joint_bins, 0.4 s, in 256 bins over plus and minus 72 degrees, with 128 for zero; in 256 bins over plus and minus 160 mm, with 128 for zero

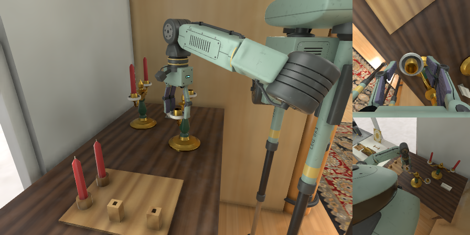R joints -78 104 63 127 -118 -102 82, 555 64 197, 0 0 -100, 68 -73 0, 70. Torso joints 612. Base. Camera 567 716 440, -1 -92 -38, -100 1 0

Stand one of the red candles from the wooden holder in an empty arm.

128 137 129 111 125 126 142 94 128 128 128 128
